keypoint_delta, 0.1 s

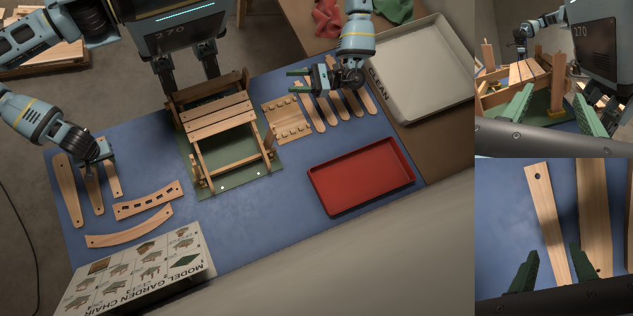R -428 1057 290, -1 100 0, -92 -1 -38, 46. L 210 940 550, -100 2 -3, -3 19 98, 60. Base. Camera 1112, 3 96 28, 100 -3 0

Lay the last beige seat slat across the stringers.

R500504499 L500500500 B500500500
